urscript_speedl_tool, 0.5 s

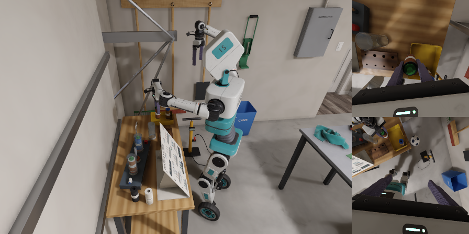R 172 564 1575, 0 100 0, 45 0 89, 128. L -147 952 1450, 1 100 -1, -36 2 93, 42. Base. Camera 1105, 0 57 82, 100 -1 0

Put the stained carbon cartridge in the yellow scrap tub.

speedl(in_tool([0.000, 0.000, 0.000, 0.00, 0.00, 0.00]), a=5) # right
rq_move(0) # right
speedl(in_tool([-0.034, 0.049, 0.045, 0.00, 0.00, 0.00]), a=5) # left
rq_move(194) # left
set_base([0.000, 0.000, 0.000])
